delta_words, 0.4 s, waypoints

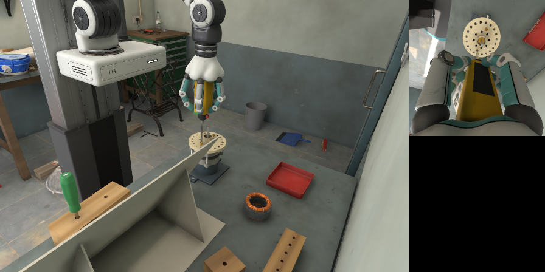R 8 304 704, -1 100 0, 40 1 -92, 39, tips 0 -30 145, 26 -8 145, 15 21 144, -16 21 145, -28 -11 145. Base. Camera 1408, 2 50 87, 100 -4 0

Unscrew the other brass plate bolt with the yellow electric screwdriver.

R left 6 up 25 near 5 ccw 1 close 15t500528483i465511474m480472475r522472475l536514474 B500500500
